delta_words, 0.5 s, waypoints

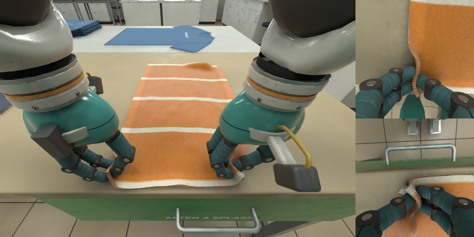R 96 225 120, 0 100 0, -100 0 0, 0, tips 0 -7 145, 12 9 146, -12 9 146. L -115 220 114, 1 100 0, 100 -1 6, 0, tips 0 10 146, 12 -6 147, -12 -8 148. Base. Head 0 43. Camera 438, 0 68 73, 100 0 0

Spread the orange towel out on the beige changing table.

R right 6 down 4 tipaway 0 open 52t500471500i500526500m500525500 L left 5 down 2 open 45t500521499i500475499m500477498 B500500500
